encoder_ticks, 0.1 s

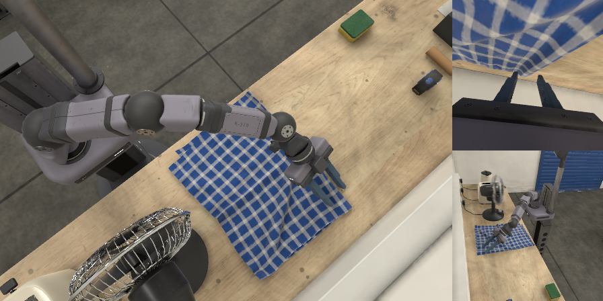R joints -50 60 52 -55 36 75, 633 482 37, 77 17 -62, -21 98 0, 50. Torso joints 755. Camera 536 183 926, -20 16 -97, 63 78 0
1476,2730,2642,1424,2460,2902,50,755

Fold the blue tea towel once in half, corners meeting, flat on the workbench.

1479,2742,2639,1412,2452,2914,50,755
